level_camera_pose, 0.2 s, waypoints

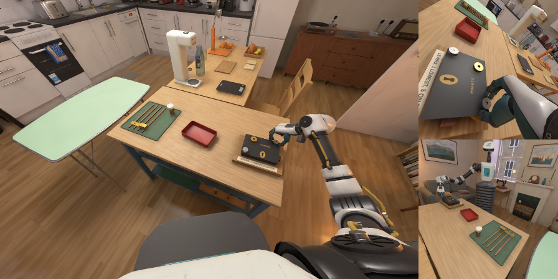R 357 586 450, 0 100 -1, -68 1 74, 32, tips 15 23 124, 24 70 125, 6 70 125, -10 41 63, -21 39 57. Base. Head -8 49. Camera 1425, 0 78 62, 100 0 0
R589646363500600499432501574032t500500500i500500500m500500500r500500500l500500500 B500500500 E500500

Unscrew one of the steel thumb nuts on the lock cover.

R589646363500600500470500595032r500500502l501500502
